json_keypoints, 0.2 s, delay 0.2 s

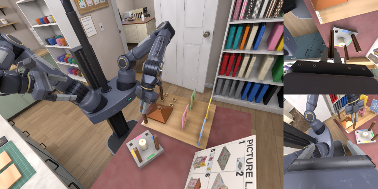R 256 -239 402, -10 74 -66, 94 -15 -31, 110. L 433 -24 183, -4 -45 -89, 100 -8 0, 15. Base. Camera 815 -277 663, -63 45 -63, 69 70 -18
{"right": {"points": [267.4, -328.3, 481.4, 194.6, -229.2, 422.2, 316.4, -249.4, 381.5]}, "left": {"points": [438.0, 30.2, 289.6, 450.9, -25.6, 182.6, 415.5, -22.6, 182.7]}, "base": [0.0, 0.0, 0.000]}

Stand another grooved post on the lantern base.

{"right": {"points": [267.5, -328.7, 481.3, 194.6, -229.6, 422.2, 316.4, -249.7, 381.4]}, "left": {"points": [444.6, -63.8, 274.0, 443.5, -119.3, 167.2, 423.5, -115.1, 167.1]}}
